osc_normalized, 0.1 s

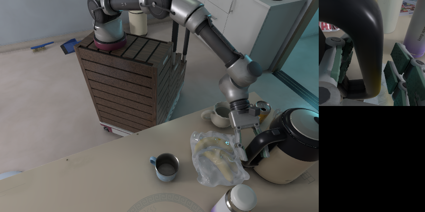R 715 716 135, 76 48 -43, 40 -88 -27, 52. Camera 1104 530 701, -62 -22 -75, -36 93 2

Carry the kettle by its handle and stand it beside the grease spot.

[0.002, -0.002, -0.002, 0.000, 0.000, 0.000, 0.78]
